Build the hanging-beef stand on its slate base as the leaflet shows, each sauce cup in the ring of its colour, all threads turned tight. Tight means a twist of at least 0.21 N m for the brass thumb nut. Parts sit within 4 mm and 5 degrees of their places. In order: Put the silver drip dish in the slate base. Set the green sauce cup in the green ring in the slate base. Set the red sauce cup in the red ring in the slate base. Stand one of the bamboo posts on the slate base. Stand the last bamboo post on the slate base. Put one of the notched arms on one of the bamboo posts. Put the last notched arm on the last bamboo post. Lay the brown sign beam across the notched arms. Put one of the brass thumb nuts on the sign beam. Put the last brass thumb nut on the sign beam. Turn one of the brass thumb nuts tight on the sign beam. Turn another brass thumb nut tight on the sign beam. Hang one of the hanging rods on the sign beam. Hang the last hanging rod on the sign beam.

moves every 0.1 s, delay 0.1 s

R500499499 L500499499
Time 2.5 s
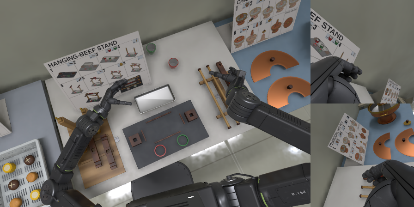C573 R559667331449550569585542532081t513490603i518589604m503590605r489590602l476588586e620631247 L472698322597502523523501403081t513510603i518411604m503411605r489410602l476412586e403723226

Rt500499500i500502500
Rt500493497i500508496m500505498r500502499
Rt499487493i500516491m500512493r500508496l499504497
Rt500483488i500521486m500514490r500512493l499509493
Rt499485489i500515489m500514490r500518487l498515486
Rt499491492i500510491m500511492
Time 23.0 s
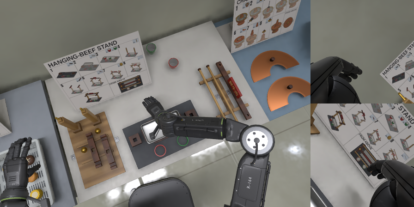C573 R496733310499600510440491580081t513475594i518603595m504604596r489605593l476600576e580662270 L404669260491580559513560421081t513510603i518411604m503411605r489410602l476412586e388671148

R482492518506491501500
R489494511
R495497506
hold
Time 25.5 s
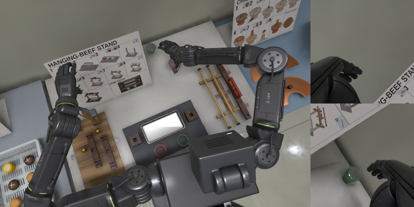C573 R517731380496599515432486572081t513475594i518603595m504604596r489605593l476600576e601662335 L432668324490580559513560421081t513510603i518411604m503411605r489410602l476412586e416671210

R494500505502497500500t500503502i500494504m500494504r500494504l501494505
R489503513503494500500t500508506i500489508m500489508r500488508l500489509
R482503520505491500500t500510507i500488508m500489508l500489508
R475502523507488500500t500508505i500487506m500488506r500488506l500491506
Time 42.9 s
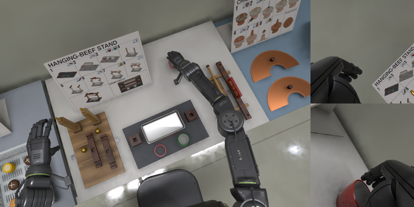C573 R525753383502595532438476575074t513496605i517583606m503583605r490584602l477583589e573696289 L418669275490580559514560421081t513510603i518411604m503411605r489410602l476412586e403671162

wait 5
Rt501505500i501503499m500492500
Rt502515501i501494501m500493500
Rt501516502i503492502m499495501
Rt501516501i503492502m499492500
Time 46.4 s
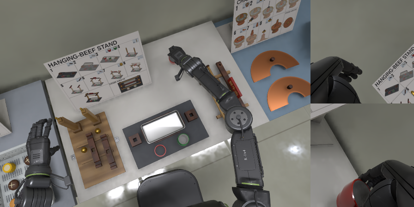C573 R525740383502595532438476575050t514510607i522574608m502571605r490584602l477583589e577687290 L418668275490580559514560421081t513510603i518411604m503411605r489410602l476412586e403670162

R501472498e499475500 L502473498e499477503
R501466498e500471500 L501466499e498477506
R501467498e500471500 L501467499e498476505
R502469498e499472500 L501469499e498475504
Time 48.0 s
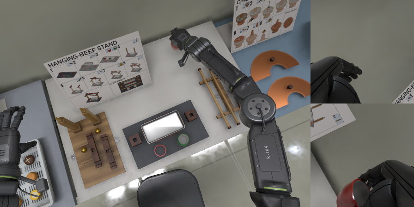C573 R525702383502595532438476575050t514510607i522574608m502571605r490584602l477583589e578649290 L418630275490580559514560421081t513510603i518411604m503411605r489410602l476412586e402633163

R501469498e498471500 L501469498e499471502
R501471498e497472500 L501472498e500470500
R501476498e496476500 L501476498e501470499
R501483498e496483500 L502483499e500479499
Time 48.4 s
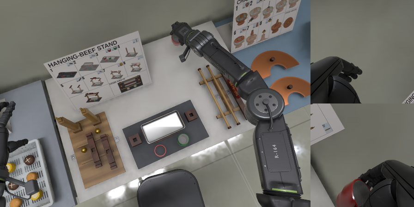C573 R525694383502595532438476575050t514510607i522574608m502571605r490584602l477583589e578641290 L418622275490580559514560421081t513510603i518411604m503411605r489410602l476412586e402626163

Re497491500 Le500487501
hold
L501497499
hold
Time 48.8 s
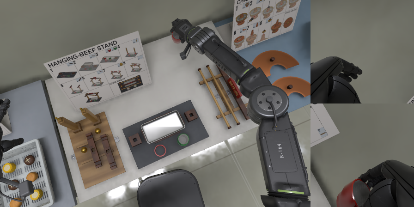C573 R525690383502595532438476575050t514510607i522574608m502571605r490584602l477583589e577637290 L418618275490580559514560421081t513510603i518411604m503411605r489410602l476412586e403620162

hold
hold
R500498489500497500500
R499498479500494500500
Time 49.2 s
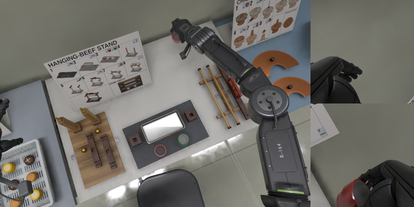C573 R525690382502595532437476574050t514510607i522574608m503571605r490584602l477583589e578636290 L418617275490580559514560421081t513510603i518411604m503411605r489410602l476412586e403619162

R497498466500489500500
R495499455499486500500
R493499444499483501500e543485494
R492499436499481500500e542487491
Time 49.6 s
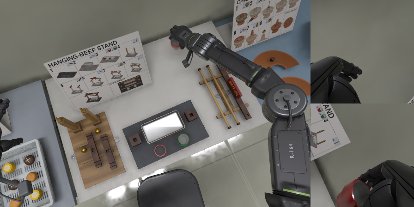C573 R523690370498595532428476565050t514510607i522574608m503571605r490584602l477583589e590632289 L418617275490580559514560421081t513510603i518411604m503411605r489410602l476412586e403619162

R491499431498480500500e539489490
R491500429498479500500e534491490
R490500429498478500500
R491500429498477500500
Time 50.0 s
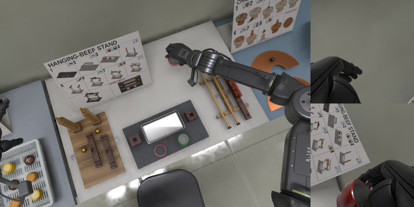C573 R520690349491595530415477547050t514510607i522574608m503571605r490584602l477583589e603629286 L418617275490580559514560421081t513510603i518411604m503411605r489410602l476412586e403619162

R490500429498477500500
R490500429498477500500
R490501428498477500500e514493493
R490503429498477499500e509492495
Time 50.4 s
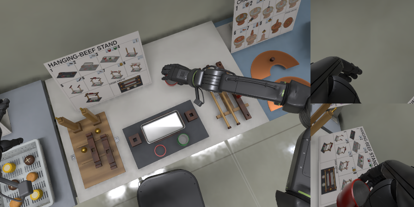C573 R517690327485595526406478525050t514510607i522574608m503571605r490584602l477583589e610627283 L418617275490580559514560421081t513510603i518411604m503411605r489410602l476412586e403619162

R490508430498478499500e505495497
R490516433498478499500e500500500
R491526438498477500500 Le499503503
R492534445498476500500e491511505
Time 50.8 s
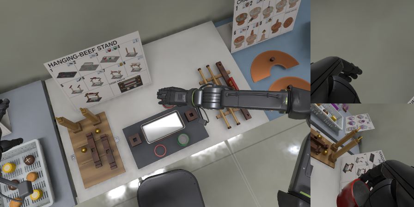C573 R513694305480596521402479502050t514510607i522574608m503571605r490584602l477583589e611627282 L418617275490580559514560421081t513510603i518411604m503411605r489410602l476412586e403619162

R493543452499476500500e491525505
R494550456499477500500e488535505
R494555459499477500500
R494556460499478500500
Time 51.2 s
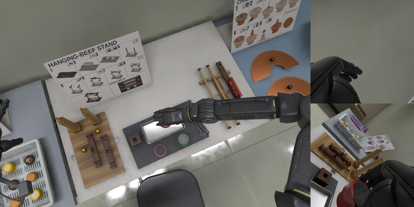C573 R511709291476596514405480476050t514510607i522574608m502571605r490584602l477583589e608636283 L418617275490580559514560421081t513510603i518411604m503411605r489410602l476412586e403620162

R495556462499478500500
R495555463499479500500
R496551465499480500500
R496547468500482500500
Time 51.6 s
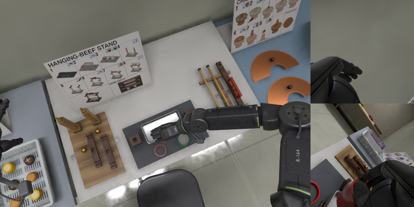C573 R509728279474596506413479455050t514510607i522574608m503571605r490584602l477583589e604655281 L418617275490580559514560421081t513510603i518411604m503411605r489410602l476412586e403620162

R497541473500485500500e485535491
R497535477500487500500e486528492
R498528481500489500500e487522493
R499522485500492500500e490517494
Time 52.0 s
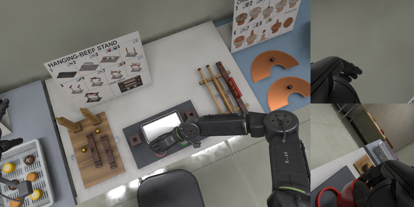C573 R508739271473596502421479443050t514510607i522574608m502571605r490584602l477583589e601663279 L418617275490580559514560421081t513510603i518411604m503411605r489410602l476412586e403620162

R500513490500495500500
hold
hold
R501500499
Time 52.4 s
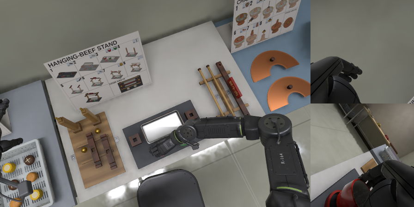C573 R508744268473596500424479438050t514510607i522574608m502571605r490584602l477583589e598668277 L418617275490580559514560421081t513510603i518411604m503411605r489410602l476412586e403619162

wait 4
R501500500
hold
hold
hold
R500500500
R500502500
R500504500
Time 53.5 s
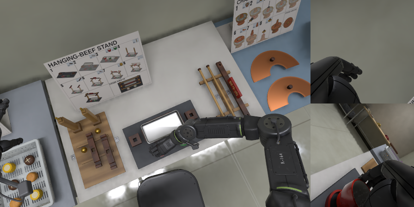C573 R507744269473596500424479438050t514510607i522574608m502571605r490584602l477583589e598668277 L418617275490580559514560421081t513510603i518411604m503411605r489410602l476412586e403619162

R500506500
R500506499
R500506499501499501500
R501506500
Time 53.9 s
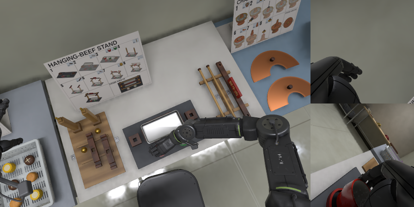C573 R507746269473596500424479438050t514510607i522574608m502571605r490584602l477583589e597669276 L418617275490580559514560421081t513510603i518411604m503411605r489410602l476412586e403619162

R501506500
R501506499500500500500
R501506499
R501505499
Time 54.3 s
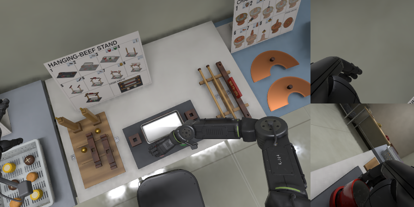C573 R507748269473596501425479437050t514510607i522574608m502571605r490584602l477583589e597671275 L418617275490580559514560421081t513510603i518411604m503411605r489410602l476412586e403619162

hold
hold
R501499499
hold
hold
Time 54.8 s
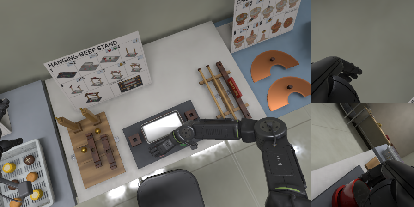C573 R507749269473596500425479438050t514510607i522574608m502571605r490584602l477583589e597672275 L418617275490580559514560421081t513510603i518411604m503411605r489410602l476412586e403619162

hold
hold
hold
Rt497492499i500501500m500508500
Rt496484497i497508498m501508500
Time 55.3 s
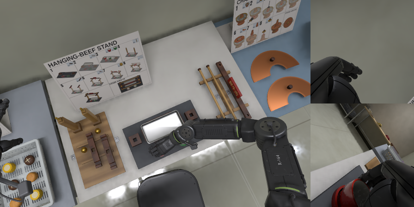C573 R507749269473596500425479438050t514510607i522574608m502571605r490584602l477583589e597672275 L418617275490580559514560421081t513510603i518411604m503411605r489410602l476412586e403619162

Rt495481496
R501500500i497508498m501508500
Rt499495499m500506500
Rt501501501i501505499
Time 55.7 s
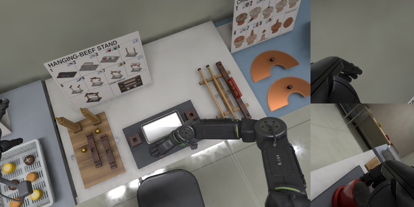C573 R507749269473596500425479438075t509492603i519578607m503581605r490584602l477583589e597672275 L418617275490580559514560421081t513510603i518411604m503411605r489410602l476412586e403619162

Rt501500500i500504499
Rt500498499
Rt499496499i499503499
Rt499496499i499503499
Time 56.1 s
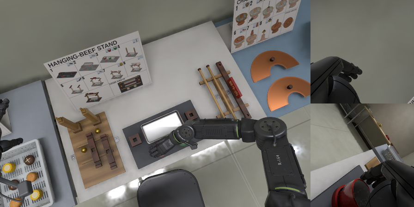C573 R507749269473596500425479438080t509491603i519583606m503584605r490584602l477583589e597672275 L418617275490580559514560421081t513510603i518411604m503411605r489410602l476412586e403619162

Ri499503499
hold
hold
R502492499 L500508502498499500500t500495501i500505501m500506500r500506500l500504502
R503483499 L498518505495498499500t500489501i500511501m500511500r500511500l500508504
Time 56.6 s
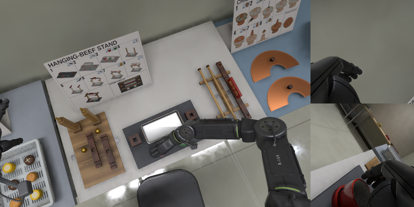C573 R507749269473596500425479438081t509488603i518586605m503584605r490584602l477583589e597672275 L418617275490580559514560421081t513510603i518411604m503411605r489410602l476412586e403619162

R506471500 L496530508492498498500t500489501i500512501m500512500r500512500l500508504
R508462502500501500500 L494538511490497497500t500488500i500512500m500512500r500512500l500506503
R513461506500505501500 L492548514488496497500t500489500i500511500m500512500r500512500l501507503
R518464510499510501500e528473502 L491555516486495497500t500496500i500501500m500501500r500506500l501507502
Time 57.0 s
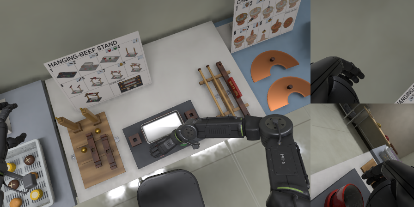C573 R509740269473596501424480438081t509488602i518586605m503584605r490584602l477583589e602665278 L416627278491585552517553417059t513497605i518426606m503425605r490425602l476421590e401623167

R524467516498516502500e534473497 L490560518484495497500t501482499i500509500m500505500r500505500l500508501
R529468521498521503500e539473492 L489562519483495496500t500496500i500503500l500502500
R532468525498523503500e540473488 L489563519483494496500t500488499i500507499m500505499l500503500
R533468526498524503500e540473485 L490562519484494496500t499504500i500499500m500502500
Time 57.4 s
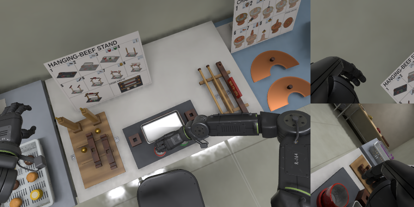C573 R515730274472596504416478450081t509488602i518586605m503584605r490584602l477583589e610658277 L413645283492592538523539411041t513485604i518433606m503430605r490431602l477429592e399629175

R533468526498525503500e537472484 L490562518484494497500i500499500m500501500l500502500
R534469526498525503500e535471483 L490561517484495497500
R534469526497525503500e532471482 L490557516485496497500t500503500
R533469526497524503500e530471481 L491552515486496497500
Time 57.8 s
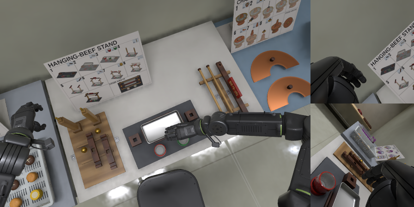C573 R525720283471595510407474475081t509488602i518586605m503584605r490584602l477583589e623648272 L409665288495598520530521407042t512488604i518433605m503432605r490431602l477430592e399641186

R532468526498524504500e528476478 L492544513489496498500
R533468526498524503500e528482474 L493538511490496498500
R533468526498525503500 L495531509492497498500
R533469526498525503500 L496524507494498499500
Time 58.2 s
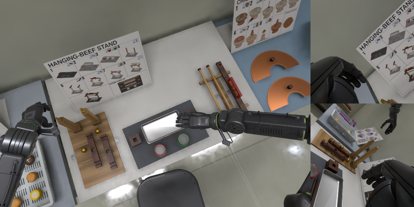C573 R536710293471594515405470502081t509488602i518586605m503584605r490584602l477583589e633640265 L406681293499600506535506406044t512489604i518433605m503432605r490431602l477430592e400649194

R533469526498525503500 L498515504
R533469526498525503500
R533469526499525503500
R533468526499525503500
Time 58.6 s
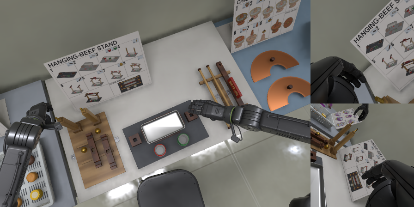C573 R548698303474594521411468532081t509488602i518586605m503584605r490584602l477583589e642637253 L405688295500600500537500407044t512489604i518433605m503432605r490431602l477430592e402652198

R533468527499525503500
R532468527498525503500
R532468527498525503500
R532468527498525503500
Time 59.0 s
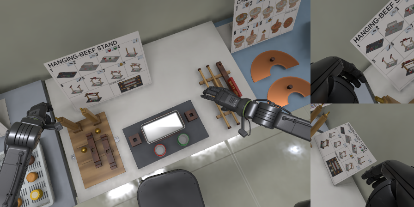C573 R557689311477594526423466553081t509488602i518586605m503584605r490584602l477583589e645636248 L405688295500600500537500407044t512489604i518433605m503432605r490431602l477430592e402652198

R533468527499525503500
R532469526499524502500
R530471524499523502500
R527473522499521502500
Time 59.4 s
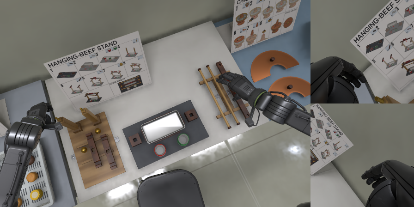C573 R569678321482594530444466575081t509488602i518586605m503584605r490584602l477583589e647633244 L405688295500600500537501407044t512489604i518433605m503432605r490431602l477430592e402652198

R524475520499518502500
R521479517499516502500
R518483513499513501500
R514486510500511501500
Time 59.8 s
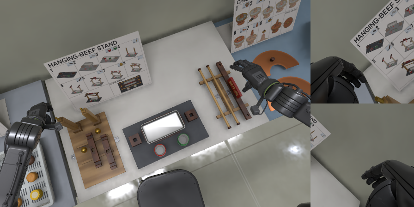C573 R576671328486594531461466586081t509488602i518586605m503584605r490584602l477583589e647632244 L405688295500600500537501407044t512489604i518433605m503432605r490431602l477430592e402652198

R509491506
hold
R501498500500501500500
hold
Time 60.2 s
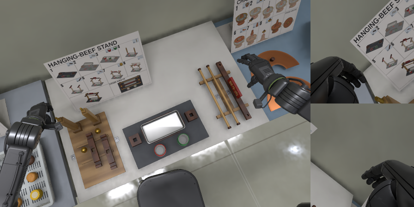C573 R579668330488594532468466588081t509488602i518586605m503584605r490584602l477583589e647632244 L405688295500600500537501407044t512489604i518433605m503432605r490431602l477430592e402652198

R500499499
hold
L500503499500499500500
L500511500
L499521500499498499500
L499530500499498499500
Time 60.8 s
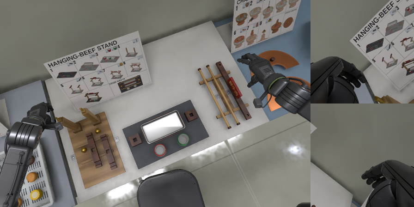C573 R579668330488594532468466588081t509488602i518586605m503584605r490584602l477583589e647632244 L405690295500600500537500407044t512489604i518433605m503432605r490431602l477430592e402653198

L499535499
L500537499500499500500
L500535498
L501530499
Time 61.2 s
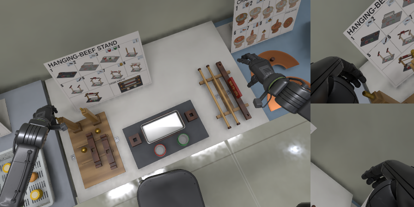C573 R579668331488594532468466588081t509488602i518586605m503584605r490584602l477583589e647632244 L404699295501600499539499408044t512489604i518433605m503432605r490431602l477430592e403656198

L501524499
L501519499
L500512498
L500507498
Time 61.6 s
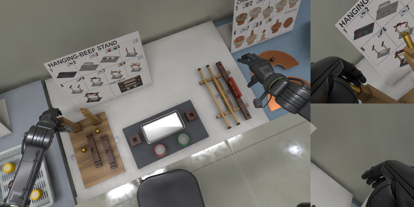C573 R579668330488594532468466588081t509488602i518586605m503584605r490584602l477583589e647632244 L404709295500600499539499408044t512489604i518433605m503432605r490431602l477430592e405660198

hold
hold
hold
hold
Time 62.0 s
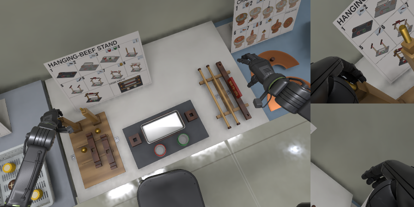C573 R579668330488594532468466588081t509488602i518586605m503584605r490584602l477583589e647632244 L404710295500600499539499408044t512489604i518433605m503432605r490431602l477430592e405660198

Lt502487500i500511500m500510500
Lt503478499i501510500m499511500
Lt503477498i501514498m500513497
Lt502480497i500514497m500513496
Lt502476493i499515495m501514494
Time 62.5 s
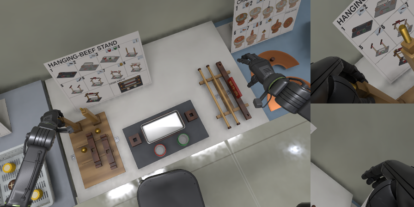C573 R579668330488594532468466588081t509488602i518586605m503584605r490584602l477583589e647632244 L404710295500600499539499408020t515474605i519442605m503442605r490431602l477430592e405660198

Lt502472491i499515495m501514493
Lt501470489i499515495m501514493
Lt499469489
Lt498469488
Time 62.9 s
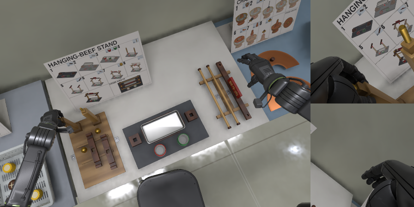C573 R579668330488594532468466588081t509488602i518586605m503584605r490584602l477583589e647632244 L404710295501600499539499408018t515474606i519443605m503444604r490431602l477430592e405660198

Lt498469488
hold
hold
hold
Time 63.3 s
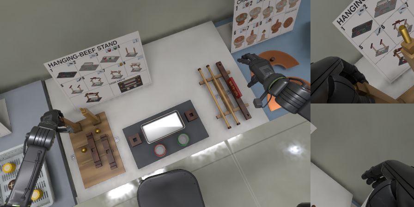C573 R579668330488594532468466588081t509488602i518586605m503584605r490584602l477583589e647632244 L404710295501600499539499408018t514474606i519443605m503443604r490431602l477430592e405660198

hold
L499500500
hold
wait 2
L500492499
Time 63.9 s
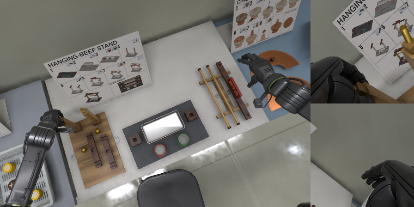C573 R579668330488594532468466588081t509488602i518586605m503584605r490584602l477583589e647632244 L404710295501600499539499408018t514474606i519443605m503443604r490431602l477430592e405660199

L500483499
L500470499
L500460499
L501451499501505501500
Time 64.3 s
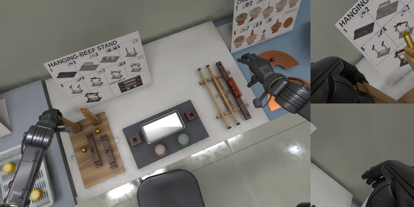C573 R579668331488594532468466588081t509488602i518586605m503584605r490584602l477583589e647632244 L404705295501600499539499408018t513474606i519443605m503443604r490431602l477430592e404657198

L503448498500511500500
L514455495499517500500
L525466493499521500500e495485498
L532479492499523500500
